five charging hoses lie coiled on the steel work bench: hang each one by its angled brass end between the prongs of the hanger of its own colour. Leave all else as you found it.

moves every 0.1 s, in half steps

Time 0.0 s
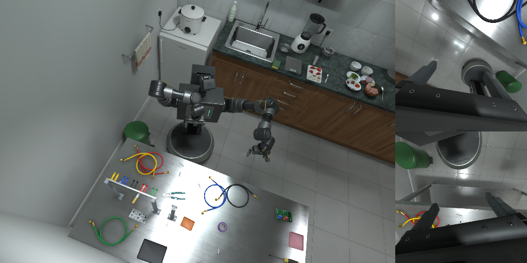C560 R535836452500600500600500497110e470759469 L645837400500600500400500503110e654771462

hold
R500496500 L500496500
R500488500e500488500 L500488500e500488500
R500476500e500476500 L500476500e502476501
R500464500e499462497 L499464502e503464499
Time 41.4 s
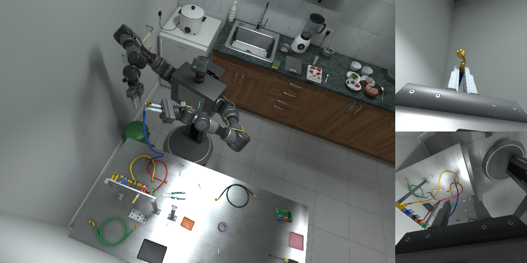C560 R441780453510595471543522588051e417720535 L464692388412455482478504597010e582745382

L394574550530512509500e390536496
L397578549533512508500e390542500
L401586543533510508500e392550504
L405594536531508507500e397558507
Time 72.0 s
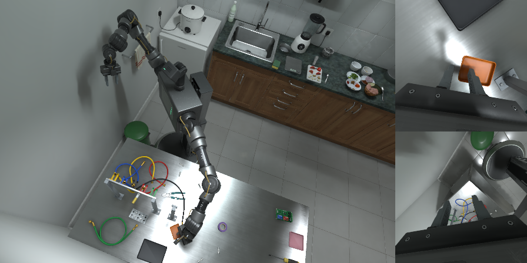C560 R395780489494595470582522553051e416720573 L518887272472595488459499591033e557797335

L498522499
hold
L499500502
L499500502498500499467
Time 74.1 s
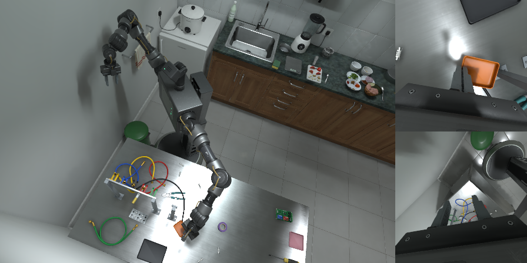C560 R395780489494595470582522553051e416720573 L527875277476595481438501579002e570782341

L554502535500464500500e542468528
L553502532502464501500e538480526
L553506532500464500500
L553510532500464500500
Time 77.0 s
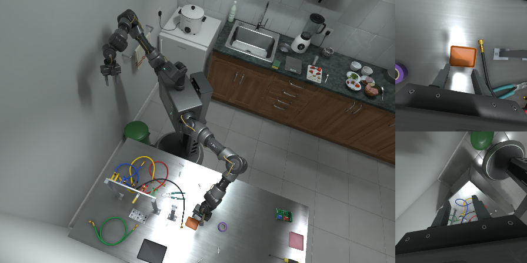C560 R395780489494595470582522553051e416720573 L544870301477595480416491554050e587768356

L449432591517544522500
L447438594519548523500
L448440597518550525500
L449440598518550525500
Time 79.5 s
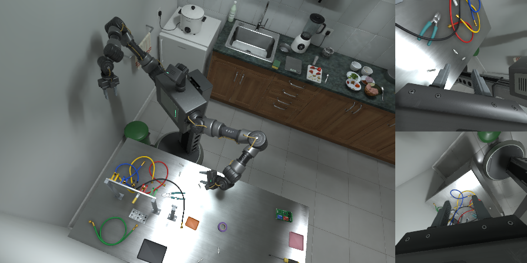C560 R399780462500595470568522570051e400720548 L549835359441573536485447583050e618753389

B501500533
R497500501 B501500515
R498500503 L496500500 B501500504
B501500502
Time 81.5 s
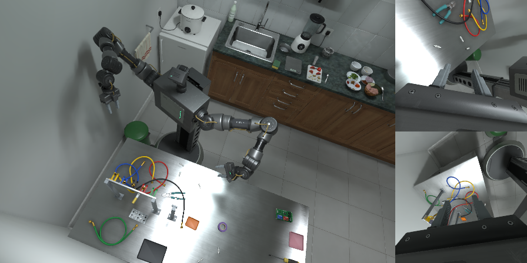C560 R407780439507595470551522583051e391720523 L576835369435573523468447578050e637753413

B500500518
B500500517
B501500516
B501500516
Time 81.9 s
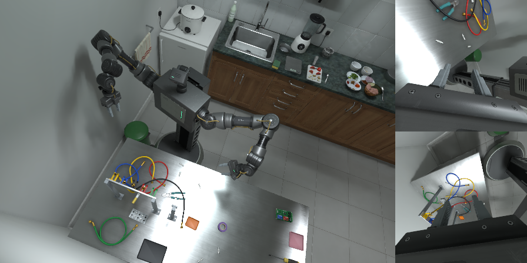C560 R410780433508595471547522585051e389720517 L582835373434573519464447577050e641753419

B500500515
B500500514
B500500511
B500500510
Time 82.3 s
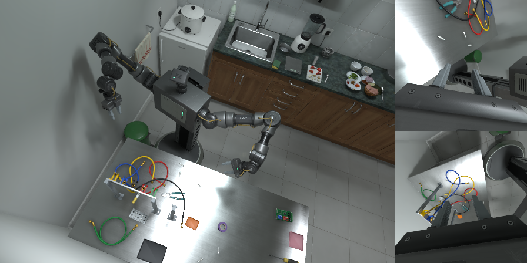C560 R413780429510595471544522587051e388720511 L586835375433573517461447575050e644753424

B500500509
B500500508
B500500507
B500500505
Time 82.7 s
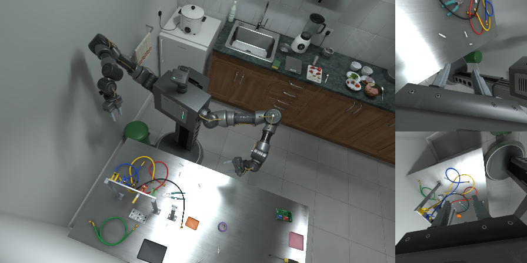C560 R414780427510595471541522588051e388720508 L589835377433573515459447574050e646753427

hold
hold
hold
B500500501
hold
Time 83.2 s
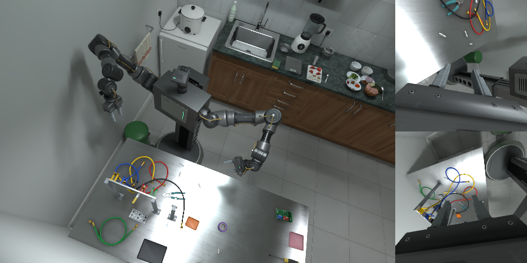C560 R414780426510595471541522588051e388720508 L590835377433573515459447574050e646753428

B500500502
B500500503
B500500504
B500500505
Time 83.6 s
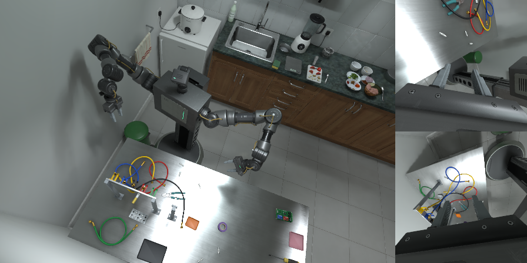C560 R415780425511595471540522589051e388720507 L591835378433573514458447574050e646753429

B500500505
B500500505
B500500505
B500500506
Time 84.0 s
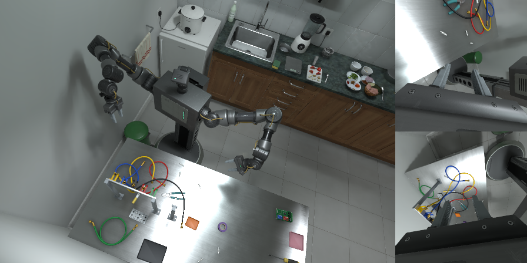C560 R416780424511595472539522589051e387720505 L592835379433573513457447573050e647753431

B500500507
B500500507
B500500507
B500500508
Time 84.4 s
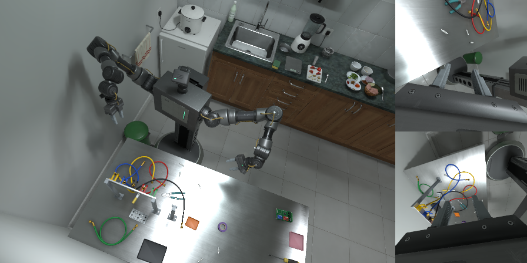C560 R417780422512595472537522590051e387720502 L595835381432573512455447572050e649753434

B500500509
B500500509
B500500508
B500500499
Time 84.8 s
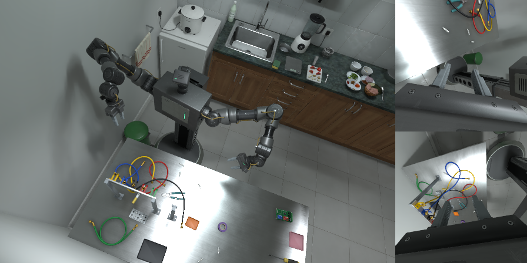C560 R419780419512595472535522591051e387720499 L597835383432573510454447571050e650753437

hold
hold
hold
hold
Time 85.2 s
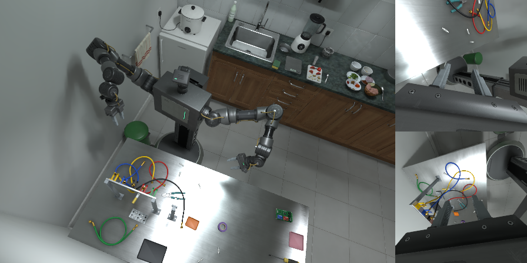C560 R418780420512595472536522591051e387720500 L596835382432573510454447571050e650753436

hold
hold
hold
hold
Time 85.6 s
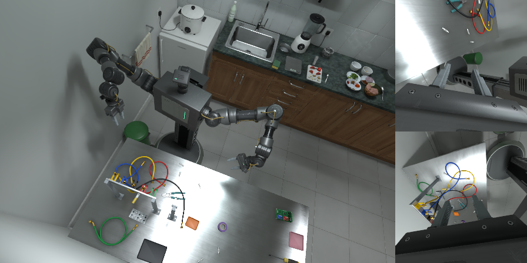C560 R419780420512595472536522591051e387720500 L597835382432573511454447571050e650753436

hold
hold
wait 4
L489492491502504504500
L477484481504510509500
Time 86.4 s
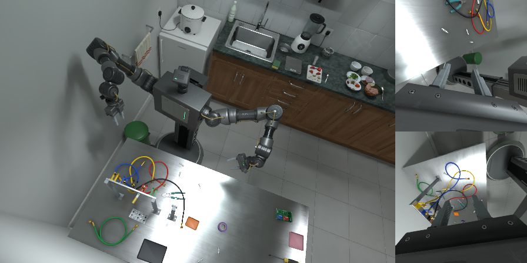C560 R419780420512595472536522591051e387720500 L595834381431572512456446572050e650753436

L461476469505516515500
L453472462505518519500
L446468458505520522500
L448468459506520520500
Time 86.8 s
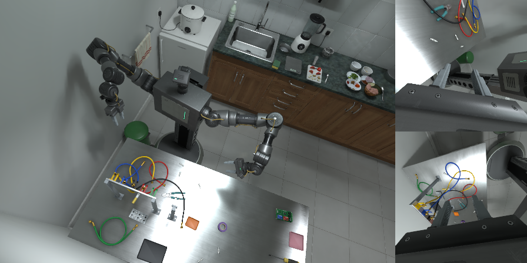C560 R419780420512595472536522591051e387720500 L586829374425562523472439574050e650758424

L455472466506518518500
L466478475503512514500
L481486486502506508500
hold
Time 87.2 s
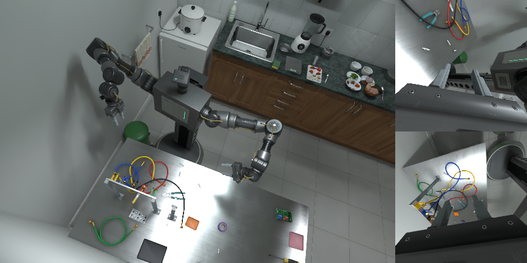C560 R419780420512595472536522591051e387720500 L581825370423556531483435574050e648762415

hold
hold
hold
hold
R515496502499496506500
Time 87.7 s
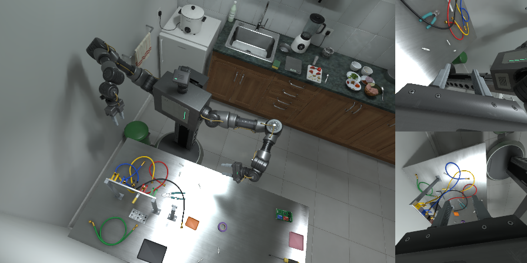C560 R419780420512595472536522591051e387720500 L581825370423556530483435574050e648762415

R533492504497490512500
R557486507495482520500
R571480506494478525500e544468478
R580478507494476529500e555464475
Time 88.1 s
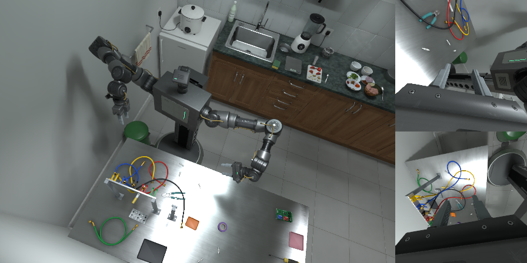C560 R428777421504595470524528593051e393715498 L581825370423556530483435574050e648762415

R580478507494476529500e564460476
R580480507494476529500e568462474
R582478508494474529500e571464473
R582478508494474529500
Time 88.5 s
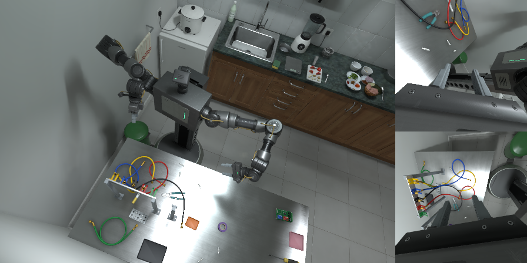C560 R443773422490593466502535594051e406708493 L581825370423556530483435574050e648762415

R583476506494474529500
R581478505494476529500
R578478506493476526500
R565482505494480522500
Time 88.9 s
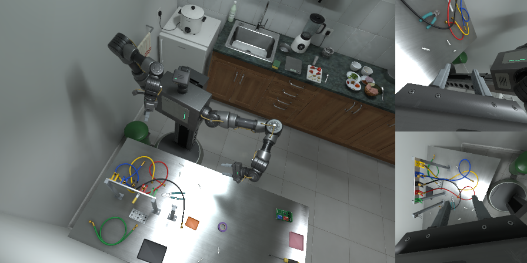C560 R459769423479589459480537591051e424701491 L581825370423556530483435574050e648762415

R547486503497484517500
R524492503
hold
hold
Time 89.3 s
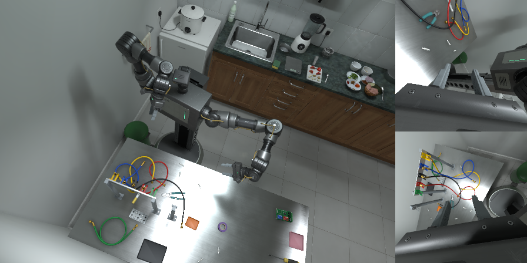C560 R465767424475586456471536589051e432699492 L581825370423555530483435574050e648762415

hold
R500500500
R500500500499500502500 B500500499
B496500491
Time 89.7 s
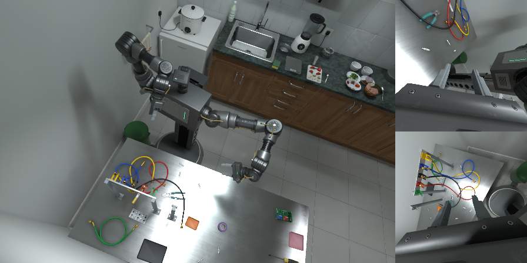C560 R465767424475586456471536588051e432699492 L581825370423556530483435574050e648762414

R500500500 B490500476
R500500504 B483501459
L498498503 B478501445
B474502435
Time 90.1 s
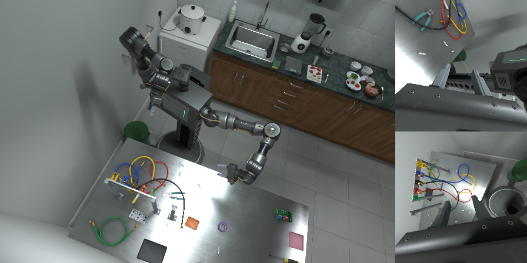C560 R462767434470586459480536591051e436699506 L571825369426555538490435575050e643762406

L497498501 B471502429
L497500501500502500500 B471502430
R500500500 L500500500 B473502436
B477501445
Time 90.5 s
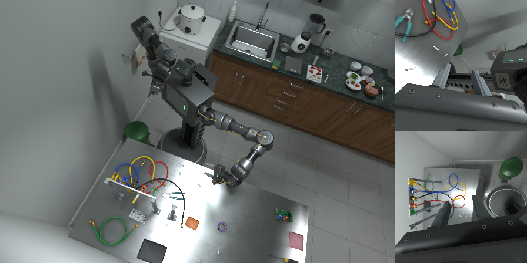C560 R458767457462586466499536593051e447699531 L552825370436556553506435576050e630763391

L501500498 B483501458
R499500497 B489501474
B496500491
L501502498500498500500 B500500506
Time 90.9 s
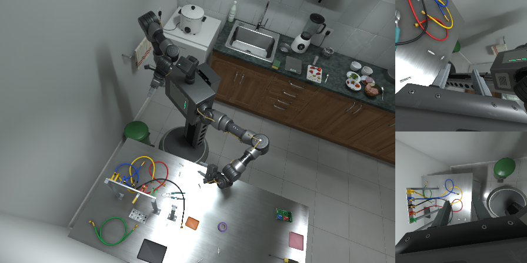C560 R458767466459586469507537593051e454699542 L544825372441556558513435575050e623762386

B503500516
R501500498 L503500499 B504500525
B505500533
R501500498 B505501542
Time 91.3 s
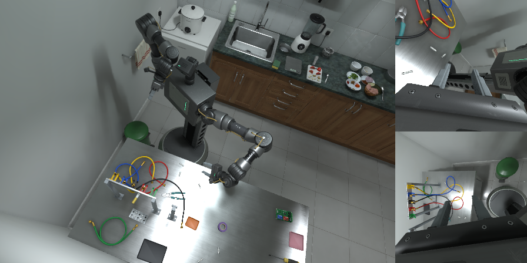C560 R460767460462586467501536593051e451699535 L552825372437556554507435576050e631762392

L502500501 B506501549
L503500499 B508501557
L503500499 B509501562
B510501569
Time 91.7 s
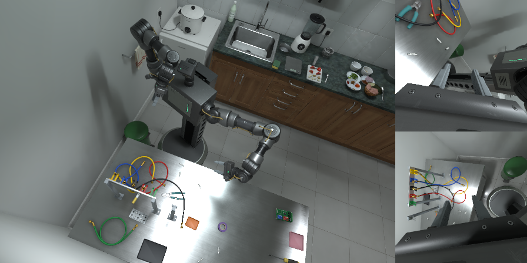C560 R467767447467586461486536592051e445699520 L572825375429556543495435576050e646762408

B510501573
B511501577
B511501581
L502500501 B511501583
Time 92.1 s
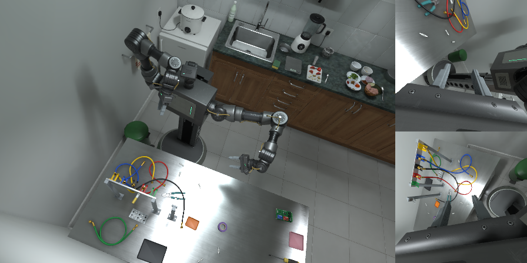C560 R479767431477586455465536586051e442699497 L597825384421556526478435573050e662762433

B511501585
B512501584
B512501584
R500500500 B511501581
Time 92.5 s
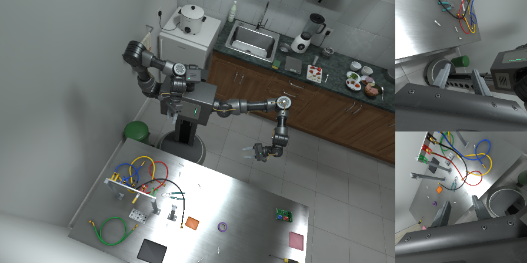C560 R496767418489586450445536575051e444699473 L623825402417556506461435565050e673762465

B510501579
B510501574
B510501569
B509501564
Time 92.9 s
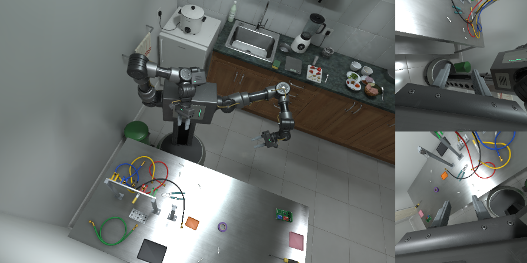C560 R514767409500586449430536561051e451699451 L641825422418556487448435555050e676762494

B508501557
B507501550
L498498499 B506501543
B504501534
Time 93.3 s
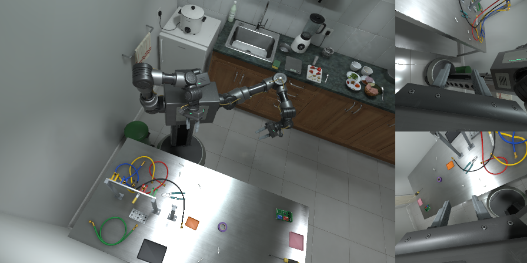C560 R527767406508586450421536550051e458699438 L651825437421556475440435547050e674762514

R497500501 L497500498 B503501526
B502501516
R496500500 L497500498 B501501508
hold
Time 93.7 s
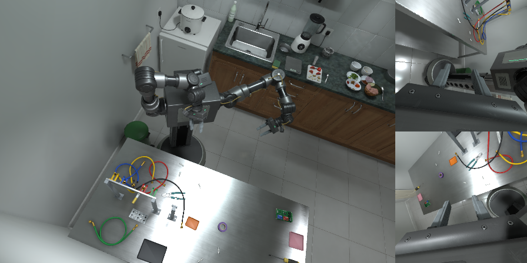C560 R531767405510586450419536546051e461699434 L653825443422556471437435543050e673762521

hold
hold
hold
B500500500
R500508500e500508500 L500508500e500508500
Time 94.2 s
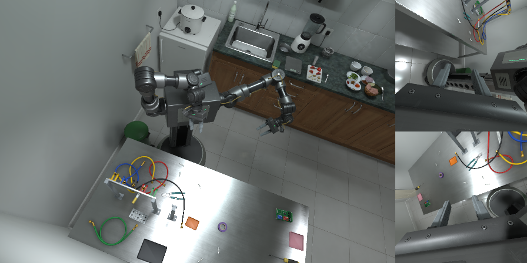C560 R531767405510586450419536546051e461699433 L653825443422556471437435543050e673762522

R498524499e500524500 L500524500e500524500
R498544499e501540498 L500542500e500542500
R500554500e502548497 L500554500e501550498
R500558500e503550495 L500558500e501552498
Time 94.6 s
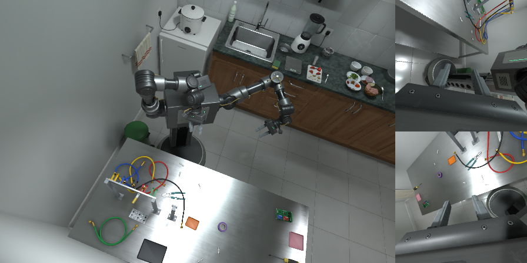C560 R531774405510586450419536546051e461705433 L653832443422556471437435543050e673769521

R500552500e501548498 L498552499e501550498
R500538500e498546503 L498538499e499544502
Re498532508 Le496528502
R499506502 L499506502
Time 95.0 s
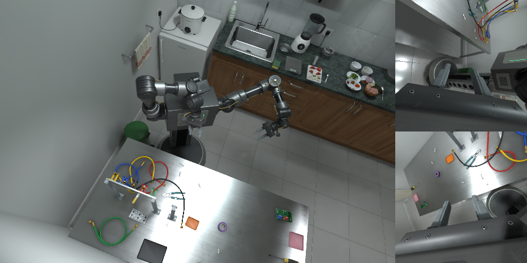C560 R531782405511586450419536546051e461714433 L653840443422555471437435543050e673777521

hold
hold
hold
hold
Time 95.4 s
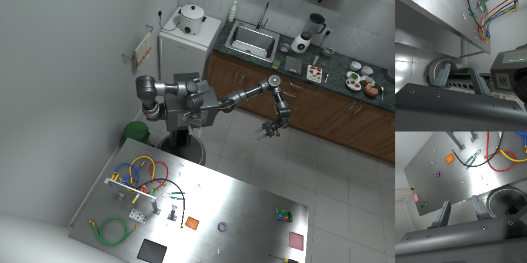C560 R531782405511586450419536546051e461714433 L653840443422556471437435543050e673777522

R484498495509504496500
R466498491519506493500
R442496483532510487500
R423496476541514483500
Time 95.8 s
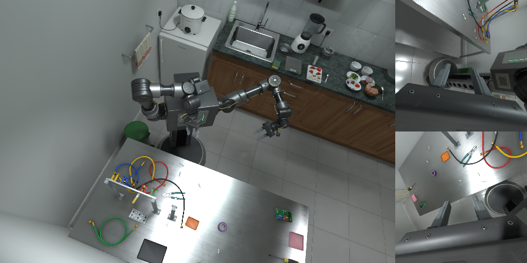C560 R526782404513590459422535552051e453716428 L653840443422555470437435543050e673777522

R411496473549516478500
R408498474550518476500e370564441
R407498476549518474500e367574453
R406498478547518473500
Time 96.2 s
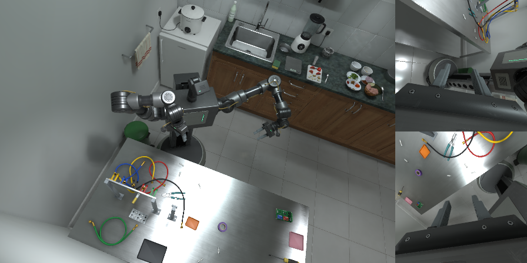C560 R509781399525596487434526570051e428728416 L653840443422556471437435543050e673777522

R405502479544518471500
R402506480541518467500
R402508480538518465500
R399510481535520463503
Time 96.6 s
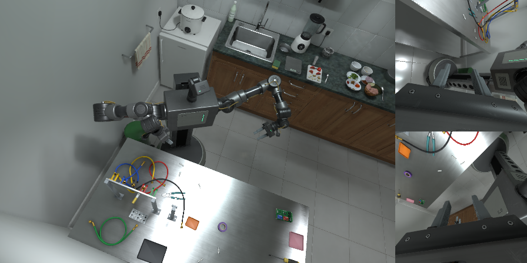C560 R490782395545589510448518584051e403748412 L653840443422556471437435543050e673777522

R400516483531520461500e388624530
R400520483527522460500
R400524483522522457500
R398526479519524458500
